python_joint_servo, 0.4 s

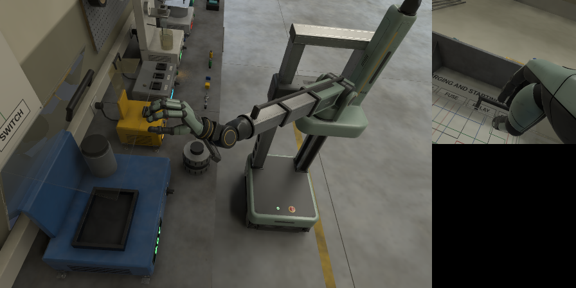R joints 48 101 167 161 -147 -34 137, 603 -719 1433, 32 -95 2, 0 2 100, 25, tips 15 28 124, 21 68 125, 3 68 125, -12 69 122. Torso joints 667. Camera 1063 -580 1922, -64 4 -77, -4 100 8
arm.servo_j([0.845, 1.767, 0.167, 0.161, -2.574, -0.585, 2.389])
arm.gripper.move(0.025)
arm.move_thumb(0.015, 0.028, 0.124)
arm.move_index(0.021, 0.068, 0.125)
arm.move_middle(0.003, 0.068, 0.125)
arm.move_ring(-0.012, 0.069, 0.122)
torso.move(0.667)

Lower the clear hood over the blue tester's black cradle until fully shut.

arm.servo_j([0.836, 1.880, 0.173, 0.168, -2.091, -0.441, 1.967])
arm.gripper.move(0.027)
arm.move_thumb(0.015, 0.026, 0.125)
arm.move_index(0.021, 0.068, 0.126)
arm.move_middle(0.004, 0.068, 0.126)
arm.move_ring(-0.012, 0.068, 0.121)
